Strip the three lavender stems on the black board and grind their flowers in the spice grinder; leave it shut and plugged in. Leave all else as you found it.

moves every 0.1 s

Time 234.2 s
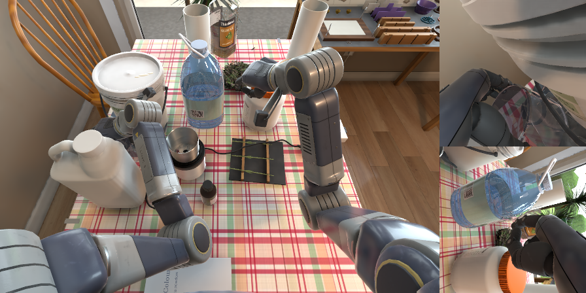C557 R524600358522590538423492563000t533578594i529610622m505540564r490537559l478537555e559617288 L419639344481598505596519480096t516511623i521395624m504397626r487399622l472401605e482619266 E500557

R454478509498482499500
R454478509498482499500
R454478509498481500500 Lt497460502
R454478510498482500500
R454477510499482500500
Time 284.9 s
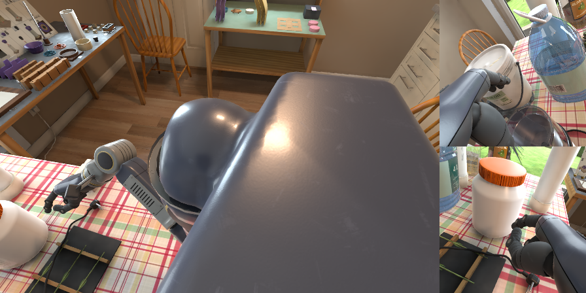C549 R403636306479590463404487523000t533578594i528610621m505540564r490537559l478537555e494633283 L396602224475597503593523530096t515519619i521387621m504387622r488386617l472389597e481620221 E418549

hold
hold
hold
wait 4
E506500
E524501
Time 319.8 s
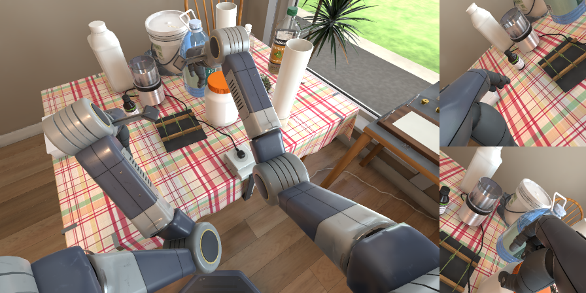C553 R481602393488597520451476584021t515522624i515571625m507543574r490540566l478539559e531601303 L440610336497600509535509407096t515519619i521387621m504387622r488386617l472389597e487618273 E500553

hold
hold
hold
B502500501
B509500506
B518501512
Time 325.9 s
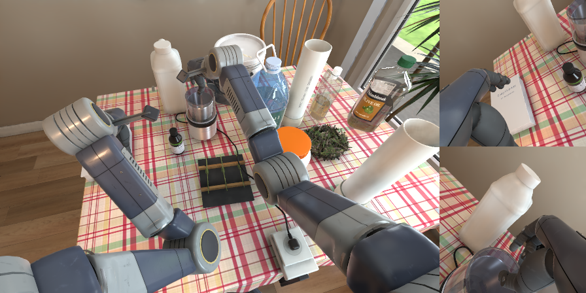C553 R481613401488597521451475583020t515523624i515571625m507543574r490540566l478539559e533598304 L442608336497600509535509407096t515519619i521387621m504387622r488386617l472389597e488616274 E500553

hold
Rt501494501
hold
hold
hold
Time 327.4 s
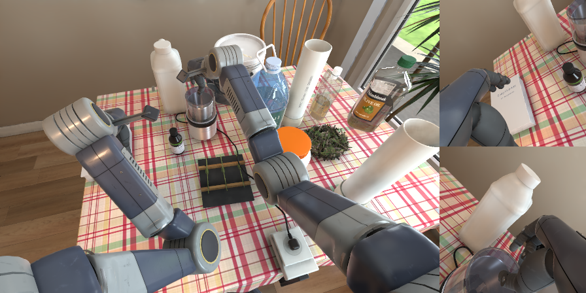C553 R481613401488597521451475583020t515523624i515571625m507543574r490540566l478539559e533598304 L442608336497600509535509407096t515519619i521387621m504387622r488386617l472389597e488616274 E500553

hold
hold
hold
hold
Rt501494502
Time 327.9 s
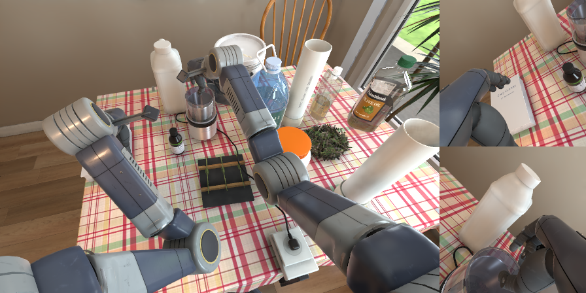C553 R481615400488597521451475584020t515522623i515571625m507543574r490540566l478539559e532600303 L441609336497600509534509407096t515519619i521387621m504387622r488386617l472389597e487617273 E500553

hold
hold
hold
hold
hold
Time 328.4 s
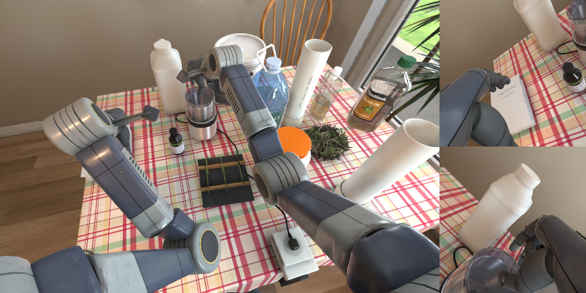C553 R481613401488597521451475583020t515522624i515571625m507543574r490540566l478539559e533598304 L442608336497600509535509407096t515519619i521387621m504387622r488386617l472389597e488616273 E500553

hold
Rt501493501
hold
hold
hold
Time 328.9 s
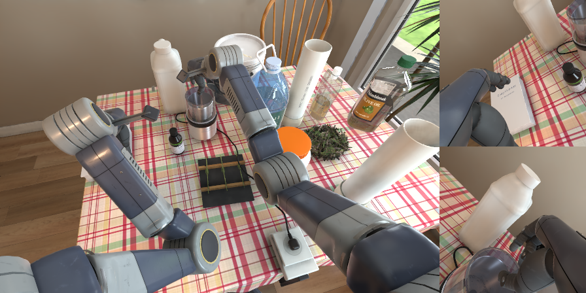C553 R481614400488597521451475584020t515522624i515571625m507543574r490540566l478539559e532600303 L441609336497600509534509407096t515519619i521387621m504387622r488386617l472389597e487617273 E500553

hold
hold
hold
hold
hold
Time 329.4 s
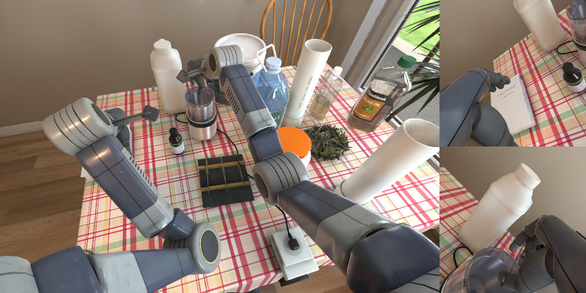C553 R481614400488597521451475584020t515522624i515571625m507543574r490540566l478539559e532600303 L441609336497600509534509407096t515519619i521387621m504387622r488386617l472389597e487617273 E500553

hold
hold
hold
hold
hold
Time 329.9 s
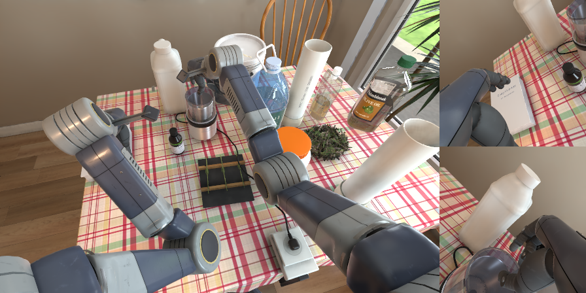C553 R481614400488597521451475584020t515522624i515571625m507543574r490540566l478539559e532600303 L441609336497600509534509407096t515519619i521387621m504387622r488386617l472389597e487617273 E500553

hold
Rt500493501
hold
hold
hold
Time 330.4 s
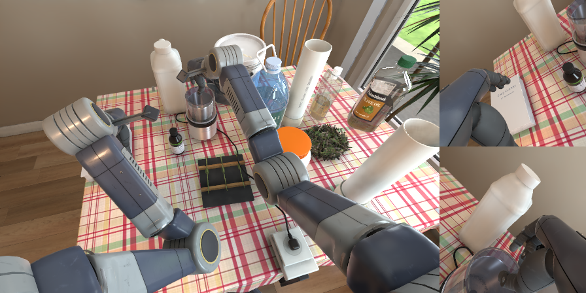C553 R481613401488597521451475583020t515522624i515571625m507543574r490540566l478539559e533598304 L442608336497600509535509407096t515519619i521387621m504387622r488386617l472389597e488616273 E500553

L500500500
hold
hold
hold
hold
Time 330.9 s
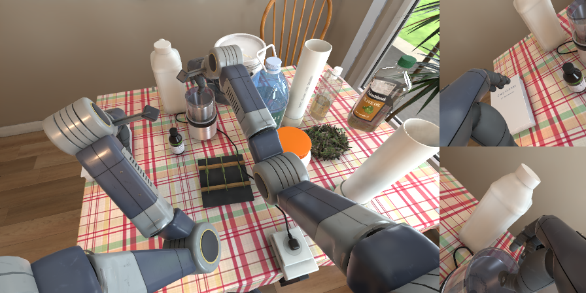C553 R481613401488597521451475583020t515522624i515571625m507543574r490540566l478539559e533598304 L442608337497600509535509407096t515519619i521387621m504387622r488386617l472389597e488616274 E500553

R500504498
R500498498
R500488496
R500476492t501488500i500504500
R500464486t501488499i500513500
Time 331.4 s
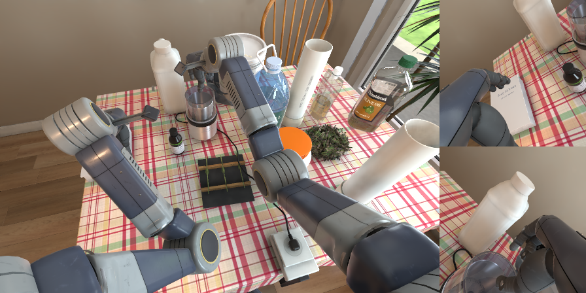C553 R481607398488597521451476584031t515513625i515574625m507543574r490540566l478539559e532598303 L441609336497600509534509406096t515519619i521387621m504387622r488386617l472389597e487617272 E500553

R501461480t500493499
R501467477t500498500
R500474478
R500483484
R501490490
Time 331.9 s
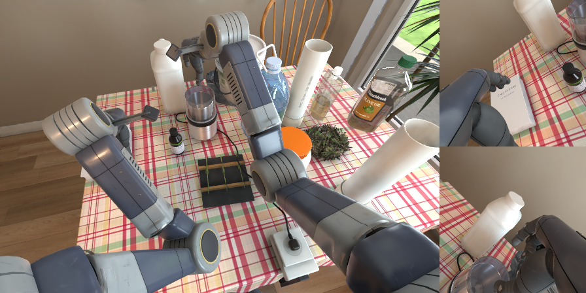C553 R481593388488597521451476584040t516509625i515584625m507543574r490540566l478539559e530598304 L441609336497600509534509406096t515519619i521387621m504387622r488386617l472389597e487617272 E500553

R501495494
R500498497
hold
hold
hold
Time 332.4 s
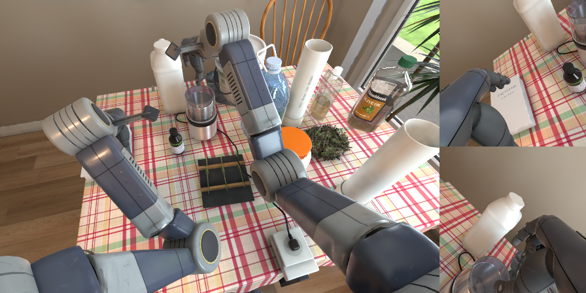C553 R481592387488597521451476584040t516509625i515584625m507543574r490540566l478539559e530598303 L441609336497600509534509406096t515519619i521387621m504387622r488386617l472389597e487617272 E500553

hold
hold
hold
hold
hold
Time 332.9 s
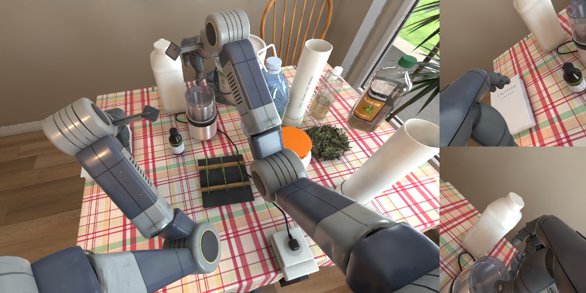C553 R481592387488597521451476584040t516509625i515584625m507543574r490540566l478539559e530598303 L441609336497600509534509406096t515519619i521387621m504387622r488386617l472389597e487617272 E500553

hold
hold
hold
hold
hold
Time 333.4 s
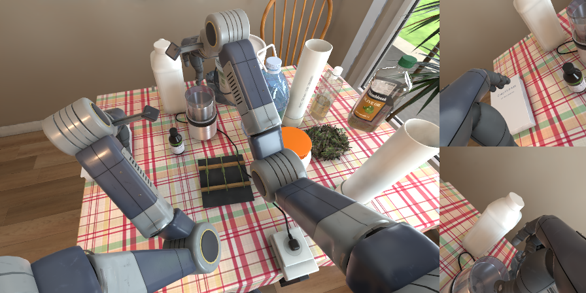C553 R481592387488597521451476584040t516509625i515584625m507543574r490540566l478539559e530598303 L441609336497600509534509406096t515519619i521387621m504387622r488386617l472389597e487617272 E500553

done
